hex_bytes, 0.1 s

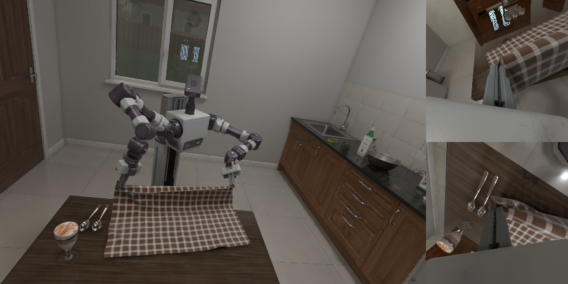R -329 693 940, -29 95 -14, 63 30 72, 2. L 236 692 1093, 5 33 -94, -83 53 14, 2. Camera 832, 7 38 92, 98 -18 0

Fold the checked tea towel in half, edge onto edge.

72F7497AE8917CE810F3E8947628CF83182980FFFF
